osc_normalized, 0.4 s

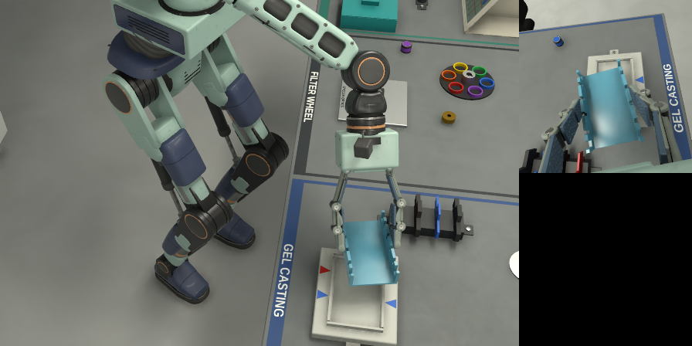R 643 -303 900, 38 -47 -80, -77 -63 0, 79. Base. Camera 914 -1009 1850, -39 56 -73, 82 57 0

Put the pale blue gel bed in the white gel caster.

[0.101, -0.252, -0.109, -0.003, -0.002, -0.301, -0.07, 0.000, 0.000, 0.000]
